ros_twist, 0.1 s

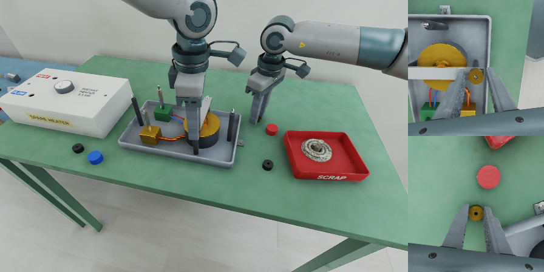R 604 -254 837, 0 0 -100, -61 79 0, 26. L 491 -39 926, 0 0 -100, -98 21 0, 38. Camera 134 -13 1280, 68 -9 -73, -14 -99 0

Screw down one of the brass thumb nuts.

right_twist: {linear: {x: 0.000, y: 0.000, z: 0.000}, angular: {x: 0.00, y: 0.00, z: 0.00}}
right_gripper: {position: 0.000}
left_twist: {linear: {x: 0.001, y: -0.005, z: -0.001}, angular: {x: 0.00, y: -0.04, z: 0.01}}
left_gripper: {position: 0.000}
